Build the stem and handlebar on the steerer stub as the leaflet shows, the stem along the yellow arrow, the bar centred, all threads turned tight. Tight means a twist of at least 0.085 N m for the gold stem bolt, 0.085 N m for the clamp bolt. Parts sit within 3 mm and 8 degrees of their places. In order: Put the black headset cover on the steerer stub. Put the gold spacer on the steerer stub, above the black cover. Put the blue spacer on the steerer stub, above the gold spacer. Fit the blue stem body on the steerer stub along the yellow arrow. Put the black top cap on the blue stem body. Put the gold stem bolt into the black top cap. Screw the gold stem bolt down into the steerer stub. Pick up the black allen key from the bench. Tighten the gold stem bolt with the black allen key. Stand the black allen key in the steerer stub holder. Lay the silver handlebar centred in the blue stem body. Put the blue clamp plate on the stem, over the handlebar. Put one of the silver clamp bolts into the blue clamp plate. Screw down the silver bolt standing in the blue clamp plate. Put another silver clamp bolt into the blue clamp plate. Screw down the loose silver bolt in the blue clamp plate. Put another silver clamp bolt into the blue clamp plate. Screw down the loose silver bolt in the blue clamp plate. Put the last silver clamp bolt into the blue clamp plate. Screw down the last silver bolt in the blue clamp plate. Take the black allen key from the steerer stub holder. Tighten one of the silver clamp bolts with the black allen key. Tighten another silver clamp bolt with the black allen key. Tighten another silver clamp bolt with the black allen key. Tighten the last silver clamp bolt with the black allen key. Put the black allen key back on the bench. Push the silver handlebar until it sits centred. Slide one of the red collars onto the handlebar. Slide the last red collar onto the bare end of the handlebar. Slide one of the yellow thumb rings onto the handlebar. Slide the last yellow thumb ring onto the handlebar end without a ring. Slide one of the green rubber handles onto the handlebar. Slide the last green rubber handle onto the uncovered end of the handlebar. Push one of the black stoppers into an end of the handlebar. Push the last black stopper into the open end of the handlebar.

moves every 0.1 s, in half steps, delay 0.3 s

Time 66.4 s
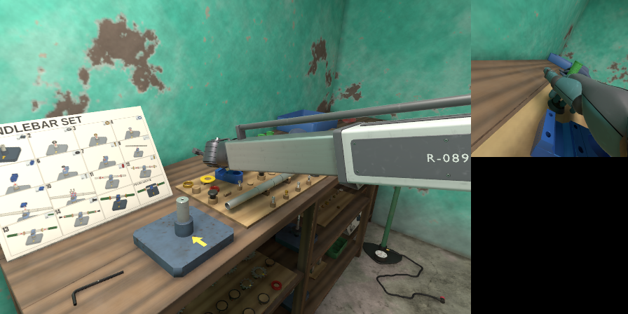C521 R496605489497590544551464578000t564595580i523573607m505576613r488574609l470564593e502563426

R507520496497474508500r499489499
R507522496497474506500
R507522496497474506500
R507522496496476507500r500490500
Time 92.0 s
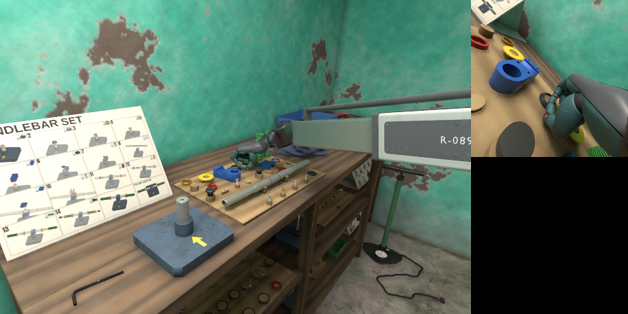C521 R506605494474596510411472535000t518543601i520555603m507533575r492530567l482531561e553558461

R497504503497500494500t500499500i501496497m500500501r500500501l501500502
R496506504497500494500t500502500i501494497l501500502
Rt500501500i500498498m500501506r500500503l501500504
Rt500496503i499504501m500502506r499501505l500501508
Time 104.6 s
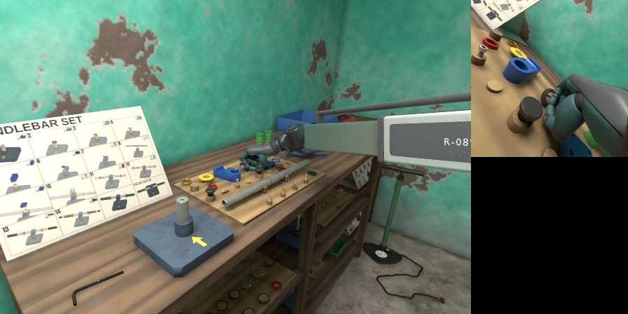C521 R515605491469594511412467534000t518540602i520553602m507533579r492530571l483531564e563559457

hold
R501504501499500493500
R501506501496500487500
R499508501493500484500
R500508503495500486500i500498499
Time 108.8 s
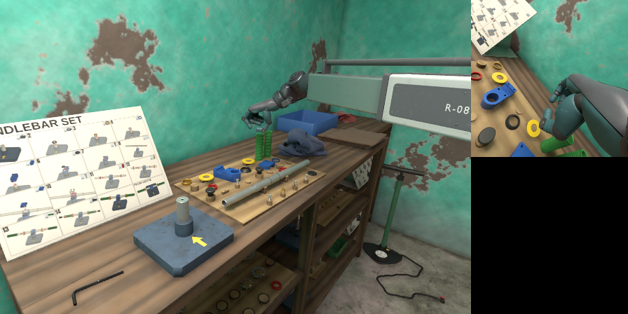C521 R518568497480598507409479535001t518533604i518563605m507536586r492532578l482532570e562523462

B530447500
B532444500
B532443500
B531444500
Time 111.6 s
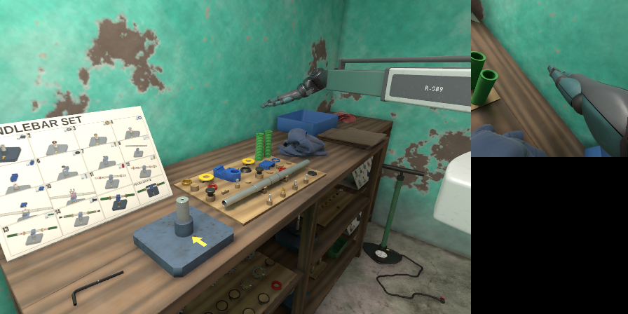C521 R552568562480598507409479535017t560602574i526628603m504640606r481635599l459617585e596523528

Rr503473500l505474503
Rt501498501i500496499m500492499
Rl501492500
R497498494i499491498m500489498r500491499l501491499
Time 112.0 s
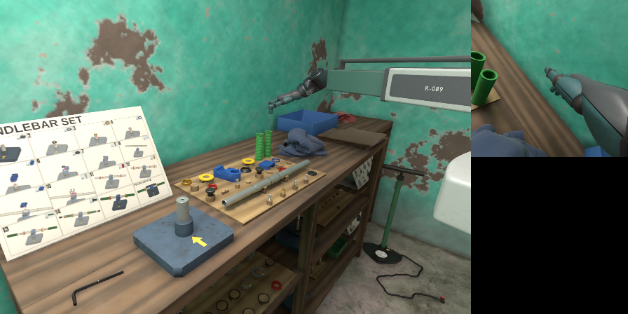C521 R552568562480598507409479535000t564597578i524591611m504597617r486591611l466584596e596523528

R487490474499500501500i499495500m500495500r500495500l501496500
R475484450496498504500i500495499m500495499r500495499l501496500
R466480425494498505500t499501500i500495499m500494499r500495499l501496499
R461482411493498507500t497502500i500494499r501494499
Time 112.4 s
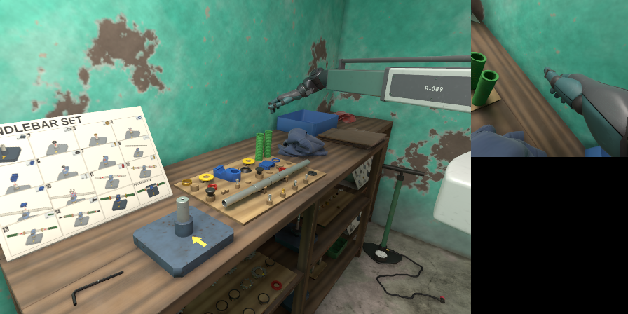C521 R550567559479598506409478535000t564596579i523584609m504588616r486582610l468573596e595522526

R456488407494496508500t495503499i500494499m500493498r501494499l500496499
R456494407493496510500t495502499i500494498m500493498r501494498l500496499
R455498405490496510500i499494498m500494498r500494498l500496499
R456500407490496510500t496501499m500496499
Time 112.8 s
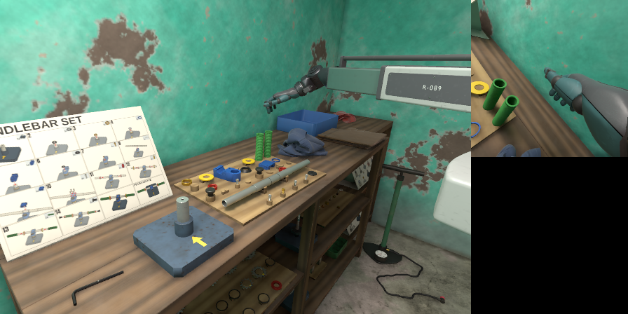C521 R543563543475597503409476535000t562597579i523579608m504582615r487577609l469569595e592520515

R455500408490496510500t506497501i500499500m500499500r500499500l501497499
R455502408490496510500
R456510407490496510500t506497501
R458522411491496511500
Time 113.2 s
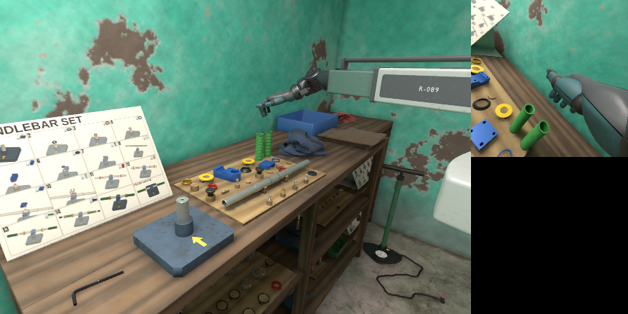C521 R531563519468595495410471534000t558598578i522573607m504576613r487571607l469565594e585522494

R463544420493498510500
R468564431493498507500
R474582445
R479592457497498503500
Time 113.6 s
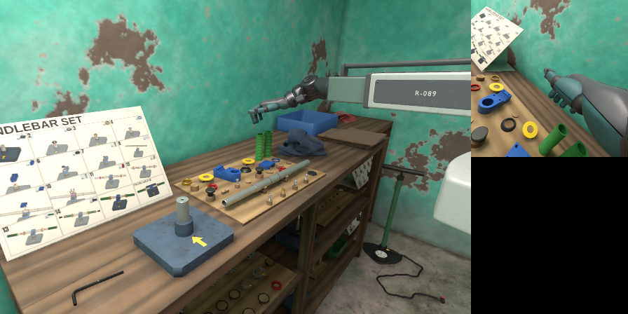C521 R522568499461592489412467534000t564596579i523573607m504576613r488571608l469564593e580529478

R482596460497498503500
R484590466497500503500
R489574480
R497554491
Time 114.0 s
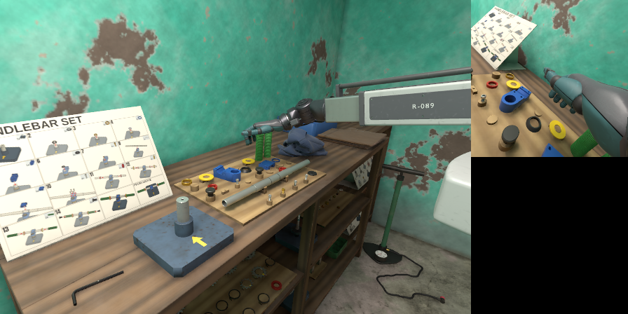C521 R517585489459590486412466534000t564596579i523573607m504576613r488571608l470564593e577541471

R501526499
R501506501
hold
hold
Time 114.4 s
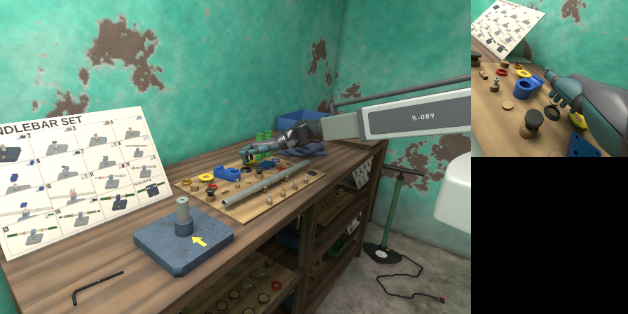C521 R515600485458590485413465534000t564596579i523573607m504576613r488571608l470564593e575556467

hold
hold
R500498503
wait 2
R500514503
R500528503
R500530503
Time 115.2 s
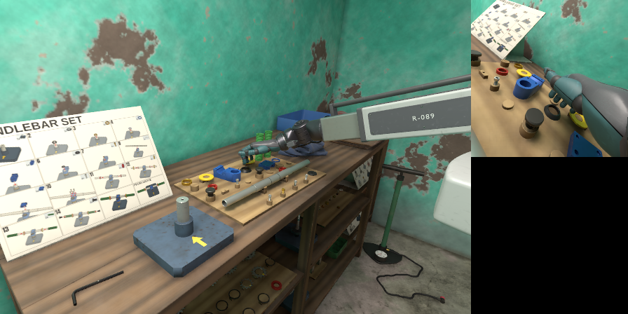C521 R515599485459590485413465534000t564596579i523573607m504576613r488571608l470564593e575556468

R500522503
R501518501
R501514501
R500510503
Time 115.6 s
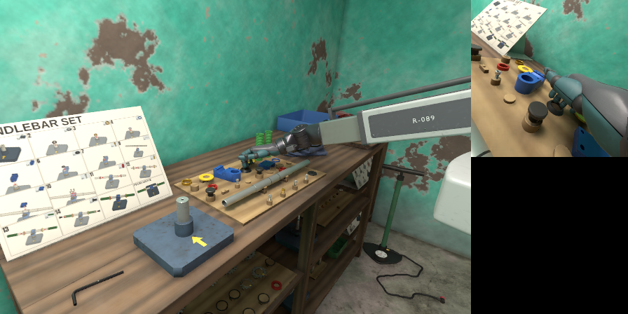C521 R515605485458590485413465534000t564596579i523573607m504576613r488571608l470564593e575561468

R500508503i500503501m501504501r499502502l499503501
R503508500m501505501
R504508499501500499500i500505501m501508502r498505503l499504501
R506508500i500504501m501509502r498505503l500503501
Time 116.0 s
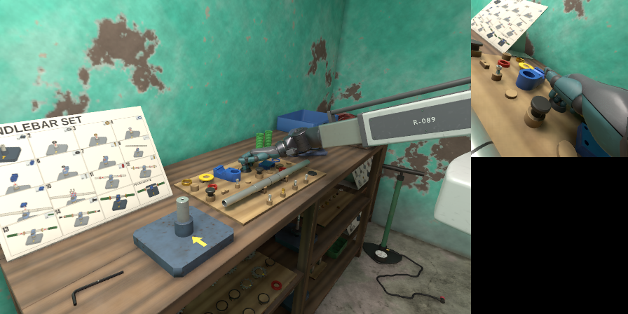C521 R515606485458590486413465534000t564596579i523573607m504575613r488572607l469564593e575562468

R506508500501502499500i500505501m501510502r498506503l500504501
R504508499501502499500i500504501m501510502r497507502l499504501
R504508499501500499500i500505501m501511502r497508502l499504501
R506508500500500497500i500505501m501511501r497507501l499504501
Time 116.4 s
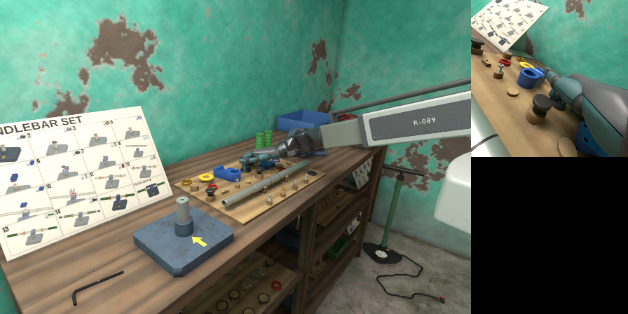C521 R516606485458590488413464534000t564596579i523579608m505582614r488578609l469568595e577562466

R507506499501502499500i501506501m502512501r497507501l499505501
R507506499501502499500i501505500m502510500r497505500
R504504499501500499500r497502500
R503502500501500499500m503505500r497499500
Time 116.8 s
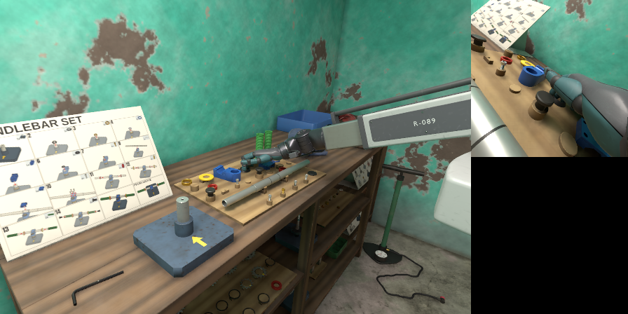C521 R518607484459591491413464534000t564596579i523584610m504592616r487588611l468573596e578562464

Rm503503500r497497500
R500494503m503501500r497496500
R500486503m503500500r497495500
R501480501m504500500r498494499
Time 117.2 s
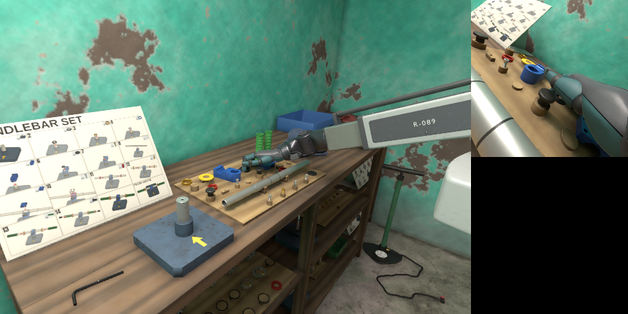C521 R519608483459591493413463534000t564596579i524589610m504598616r486593611l467576597e578562463

R501478501m504500500r498494499
Rm504500500r498494499
R499496501
Rm504501501r498495499
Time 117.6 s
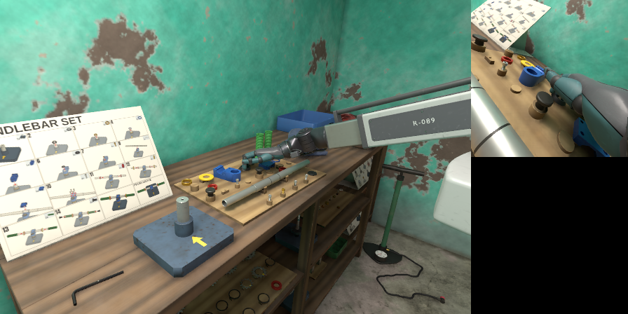C521 R519604484459591493413464534000t564596579i524589610m504595616r486590611l467576597e579559463

R501500501
hold
hold
Rm504504500
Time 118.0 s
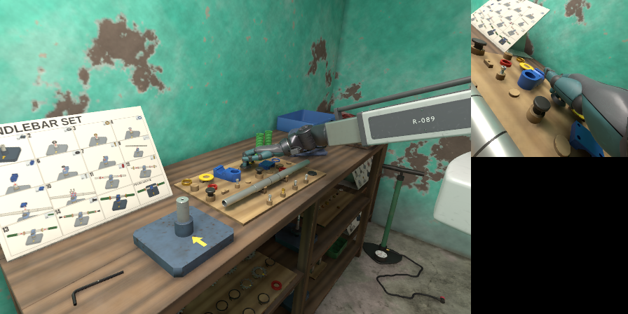C521 R519603484459591493413464534000t564596579i524589610m504592616r486587611l467576597e578559463

R496490498m505504500r498497500
R487472495500504500500m505505500
R472452485500508500500
R453438473500510500500
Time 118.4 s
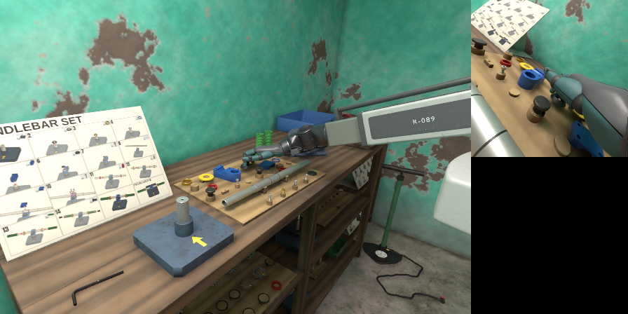C521 R518602483459591493413464534000t564596579i524589610m504591616r486587611l467576597e578558463

R436438464500516500500m504505500
R428448458499522501500
R422466455499526501500m504506501
R422484455500528500500
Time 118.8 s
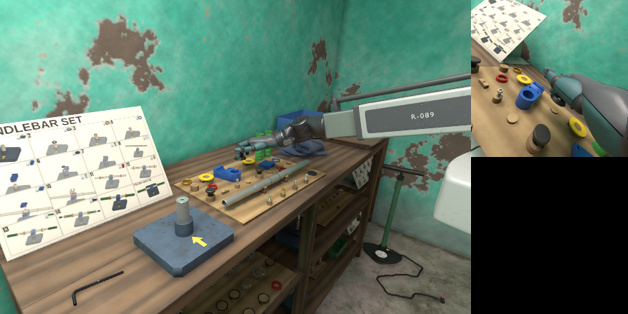C521 R509591478460591496416465541000t564596579i524589610m505592616r487587611l467576597e570548455

R425494455501528501500r497497499
R431498458501528501500
R432498460500526503500r497496499
R429506459499526501500
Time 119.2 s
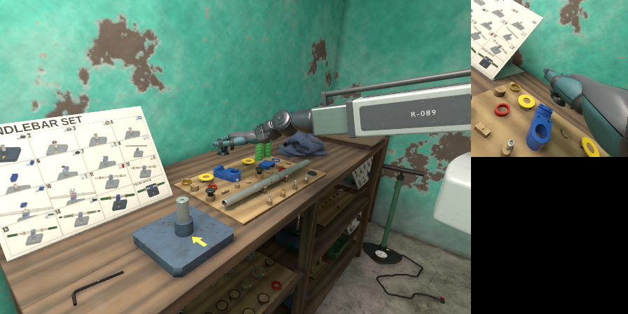C521 R492586468460592504426465558000t564595579i524589610m505593616r487587611l467576597e554544440

R424520456500528500500m504505500
R421534456501526501500
R426548459501520501500
R442550470500514500500r496495499
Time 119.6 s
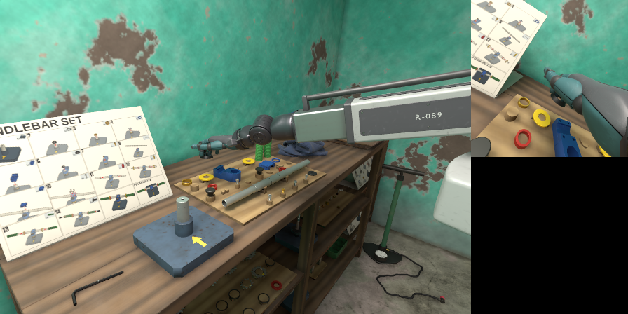C521 R476588459462592512439465572000t564595579i524589610m505593616r487587611l467576597e536546426

R461542479500510500500
R479530489
hold
Rm505505500
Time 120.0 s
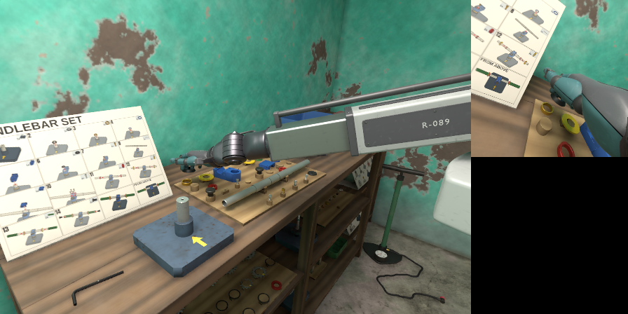C521 R463598452464592517449465578000t564595579i524589610m504593616r486587611l467576597e521555416

R501500501
R501500501r497495500
hold
hold
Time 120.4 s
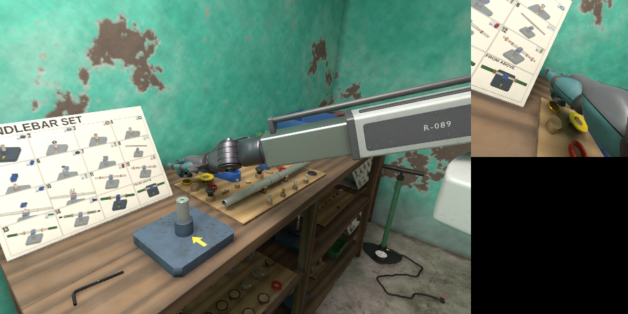C521 R462600451464591517449465578000t564595579i524589610m504592616r486587611l467576597e520556416

hold
R503510503499502501500r497496499
R503520503
R503522503500500500500
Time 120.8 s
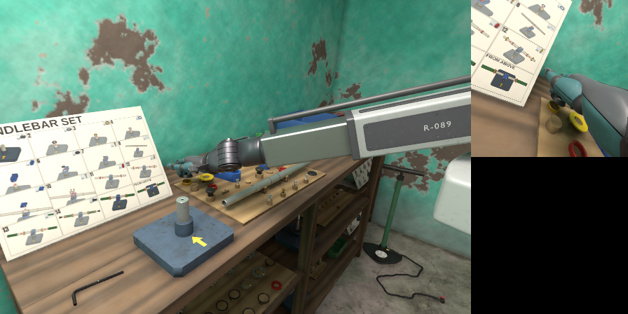C521 R462600451464591517449465578000t564595579i524589610m504592616r486587611l467576597e520556416

R503518503499500499500t500500501i499496500m503498500r499493499l501496500
R500506506489500497500i499497500m502499500r499495499l500498499
R498494507478498494500i499495500m502501500r499499500l501496499
R498490510473498492500i500495499m501495499r500495499l501496499
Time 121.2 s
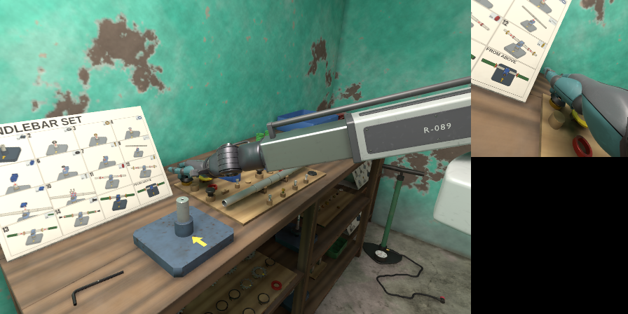C521 R462604451464592517449465579000t564595579i524588610m504592616r486586611l467576597e520560416

R497490511472498493500t499501500i500495499
R495490510471498492500t497502499i500495499m500494499l500496499
R497490511471496492500t496502499i500495499m500494499r500494499l500496499
R497492511472496493500i500495499m500494499r500494499l500496499
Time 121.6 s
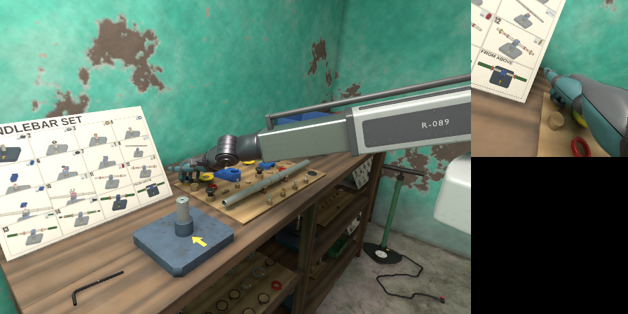C521 R462603452468595500447482583000t564596580i523582609m504586615r487582610l469570595e518554423

R497492511472498493500t496502499i500495499m501494498r500495499l501497499
R495492513471498492500t495502499i500496499m501495499r499495499l501497499
R495494513471498492500t496502499
R497494511472498493500t499500500
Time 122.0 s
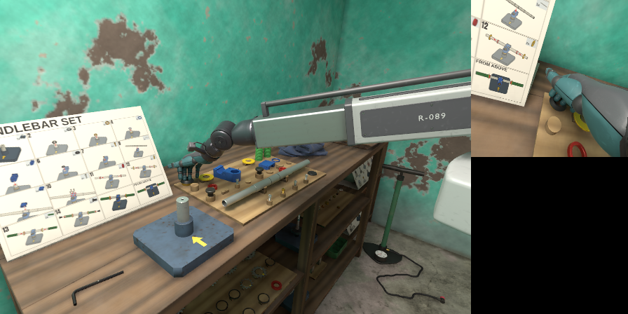C521 R461601453473594479445503583000t560598579i523576608m504579613r488576609l469566594e515548433

R495494510472498493500i499497499m500496499r500496499l500497499
R495496513471498492500i499496499
R495498513471496492500m500496498r500496499l500497499
R495496510472496493500t499501500i500496498m501496498r500496498l500497499
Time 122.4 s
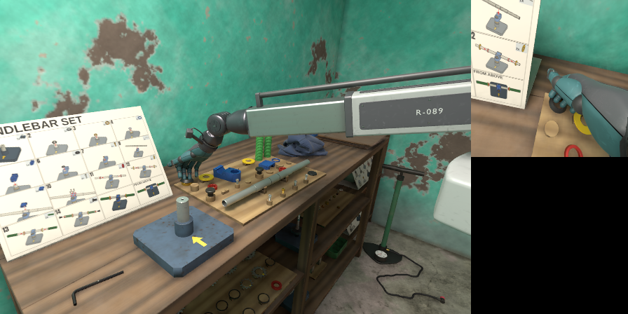C521 R460599454479589459444524580000t557599578i523573607m504575612r488571607l470564593e511544443

R495494510473498492500t498501499i500496498m501496498r500496498
R497484506482498495500i500498499m500498499r500499499l500499500
R501472504r500499500
R503466503t508496502m500501501r500501501l500499499
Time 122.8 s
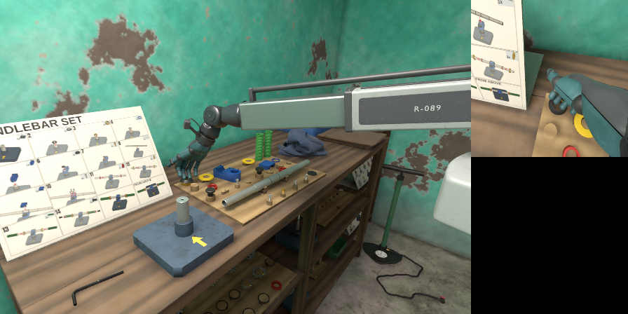C521 R459598455485579441445543571000t556599579i522568605m505569610r488564605l470560592e506542454

R501468501t508497502
R501478501t507497502
Rt503498500
hold
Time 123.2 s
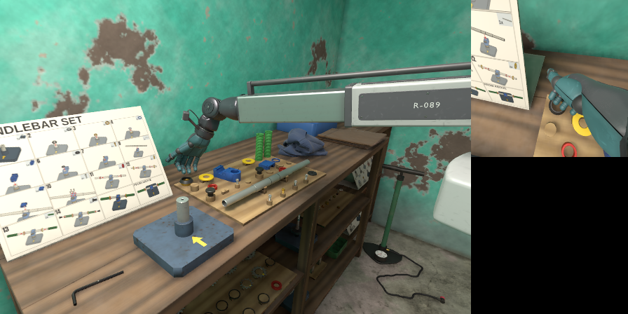C521 R459591455486578439445545570000t561597579i522567605m505569610r488564605l470559592e506537456

hold
R502486514t501500500
R505472523
R505478517
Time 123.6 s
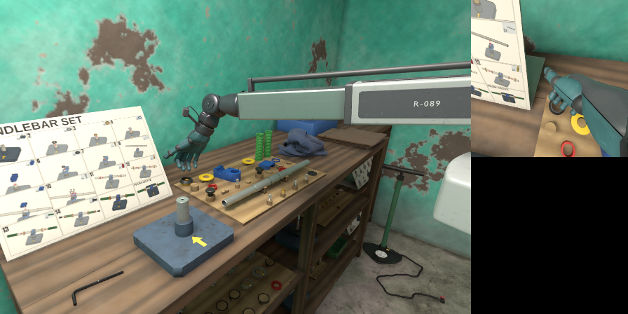C521 R459590455486578439445545570000t564595579i522567605m505569610r488564605l470559591e506536456

hold
hold
hold
Rt502498502i500502502
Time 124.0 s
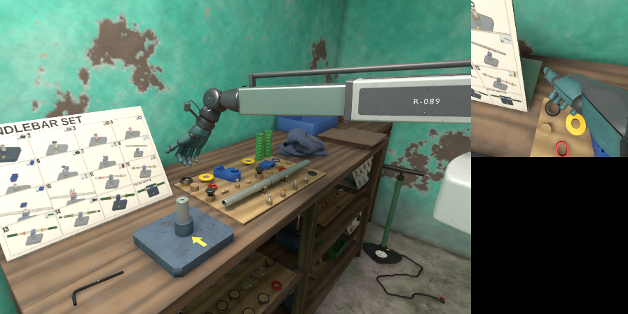C521 R460586458486578439445545570000t564596580i522567605m505569610r488564605l470559591e507533458

Rt511478514i500509510m500505504r500497499
Rt505448532i501523515m500512507r500489495l502495499
Rt479421540i501529512m501528511r502476487l505487494
Rt445416528i501524505m501529509r503472480l509478486
Rt445441512m501520504r503481482l509479483
Rt464471500i501505499m501511501r502490486l507488489
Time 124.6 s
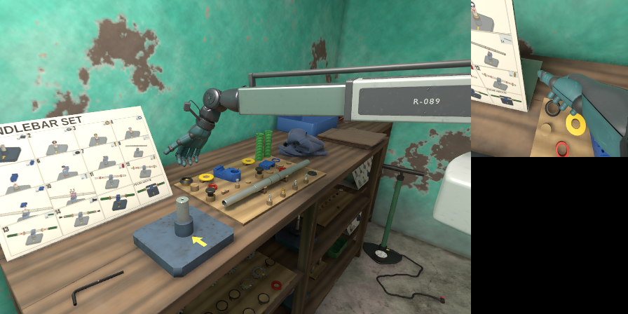C521 R460586458486578439445545570000t573576594i522577615m505574614r488561604l470558591e507533458

Rt487489497i501504499m500505500r501496492l506496492
Rr500497495l504499496
R501498501504498502500t499500499i500499501m500493501l503499497
R500498503511492500500t499505499i500494502m500489500
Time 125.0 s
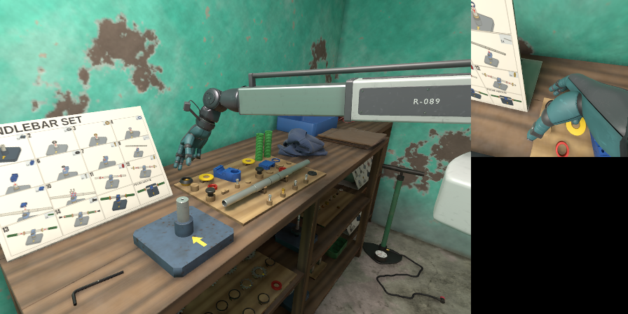C521 R460586458486578439445545570093t517494623i524601620m506603623r491533582l479533575e507533458

R500500503517486501500t499509500i500491503m500488500r500500499
R501500504524482502500t500511500i500490503m500490500
R503500503530478502500t500511500i500490502m500490500
R503500503530478502500t500511500i500489501m500490500
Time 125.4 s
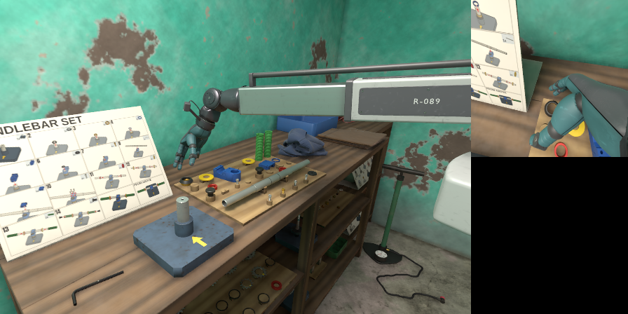C521 R459586459488581443441541570088t515495622i524600620m506597623r491531578l481532571e506532457

R501502504530478502500t500510500i500490501m500495500
R503502503530478502500i500494500m500496500
R501504501530478502500t501500500i500498500m500497499l501500499
R501504501530476502500t501510499i499493500m500491499r500499497l501500497
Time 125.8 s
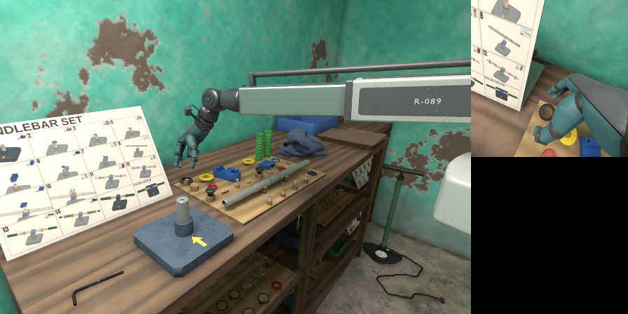C521 R460587460494590457431527567066t515506622i524588623m506586623r491531578l481532571e507532453

R503506503531476501500t500497500i500499500m500499500r500500499l501500500
R503510503530478502500t499500500i500501500r500500501
R503516503525482504500
R503524503518486502500m500502500
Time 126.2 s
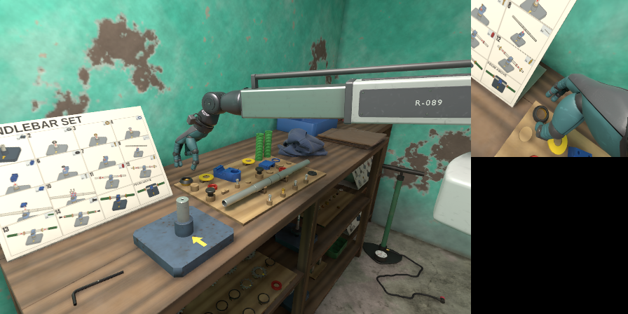C521 R460588461498598481418510557049t516515622i523580623m506578622r491531577l482532569e508533446

R501524501511492500500
R501512501506496500500r500500499
hold
hold
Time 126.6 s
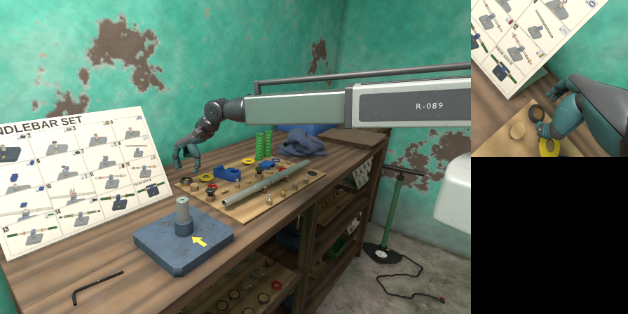C521 R461593462498600498411499546054t515513622i524582623m506582623r491531579l482532571e510538442

hold
R500510503
R499522501
R499528501
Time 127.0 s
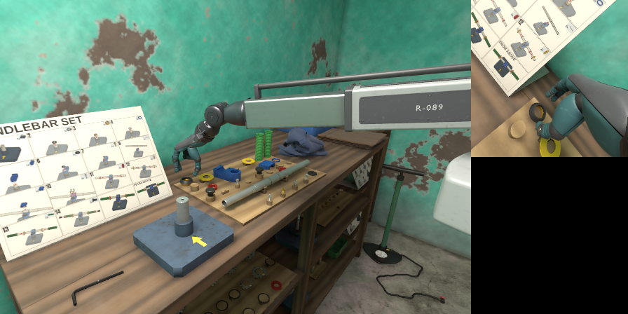C521 R461593462498600500411499545054t515513622i524582623m506582623r491531578l482532571e510539442

R500526500
R500524500
R500524503
R500516503
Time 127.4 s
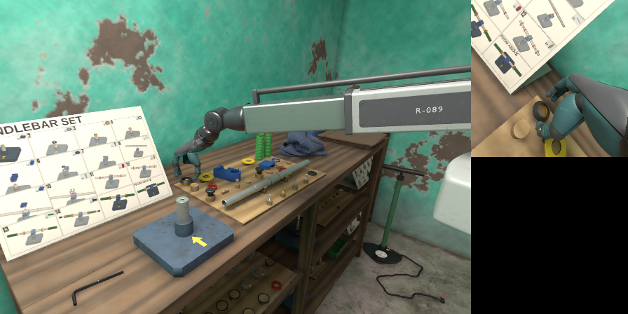C521 R460598462499600500411499545054t515513622i524582623m506582623r491531578l482532571e510542442

hold
Rt500502500i500499500m500498500
Rt500505500i500496500m500495500
hold
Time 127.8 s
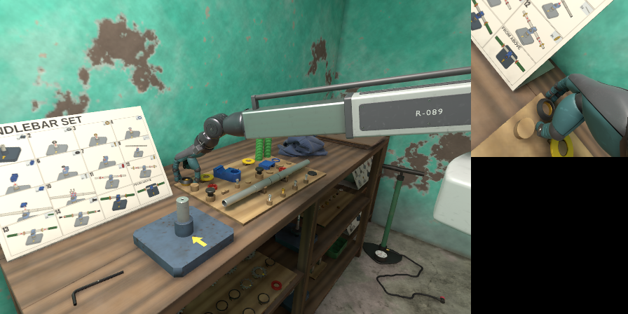C521 R460602462499600500411499545054t515513622i524582623m506582623r491531578l482532571e509546442

Ri500496500m500495500
Ri500496500
Ri500496500m500498500
Rt500502500m500499500
Rt500503500
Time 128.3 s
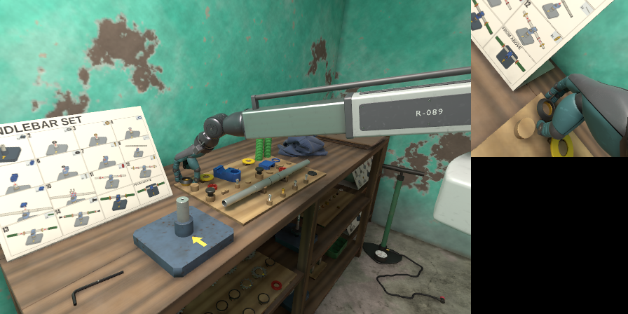C521 R460602462499600500411499545046t515516622i524578623m506576623r491531578l482532571e509546442

Rt501500500
Rt501504499i500496499m500498499r500500497l501500498
Rr500499496l501500497
Rt500505499i500496500m500497500r500499496l501499497
Rr500499496l501499497
